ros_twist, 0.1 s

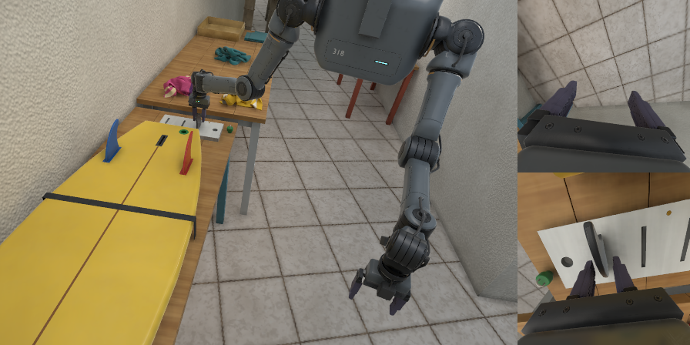R -141 -678 33, 0 0 -100, 25 -97 0, 34. L 599 220 136, 0 0 -100, 0 100 0, 94. Base. Camera 1146 6 855, -76 -19 -61, -34 93 13

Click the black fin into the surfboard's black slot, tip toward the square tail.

right_twist: {linear: {x: 0.000, y: -0.004, z: -0.058}, angular: {x: 0.00, y: 0.00, z: 0.00}}
right_gripper: {position: 0.000}
left_twist: {linear: {x: 0.000, y: 0.000, z: 0.000}, angular: {x: 0.00, y: 0.00, z: 0.00}}
left_gripper: {position: 0.094}
cmd_vel: {linear: {x: 0.000, y: 0.000}, angular: {z: 0.00}}
